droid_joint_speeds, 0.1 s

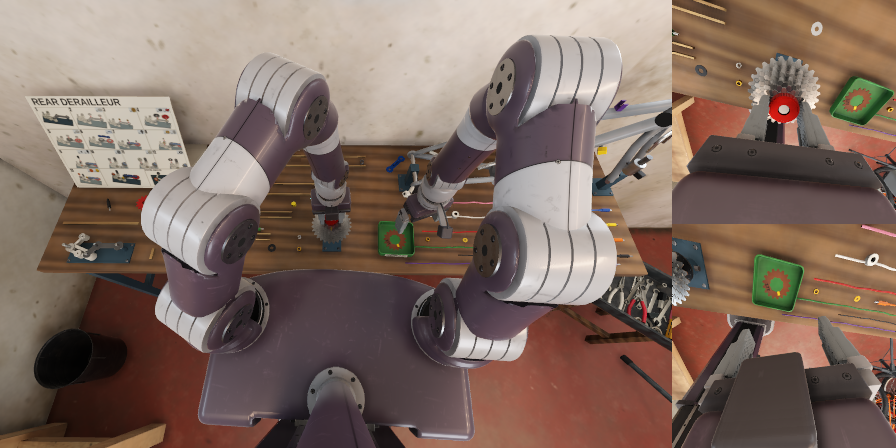R joints 1 16 38 117 0 10 -24, 334 -192 976, 0 0 -100, 39 -92 0, 93. L joints -28 29 37 101 0 13 -144, 352 35 934, 0 0 -100, 13 -99 0, 41. Torso joints 818. Base. Camera 2 2 1670, 41 2 -91, 5 -100 0

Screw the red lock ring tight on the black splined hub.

[0.00, 0.00, 0.00, 0.00, 0.00, 0.00, 0.00, 0.01, -0.05, -0.06, 0.05, 0.06, -0.38, -0.10, -0.59, 0.71, 0.000, 0.000, 0.000, 0.00]
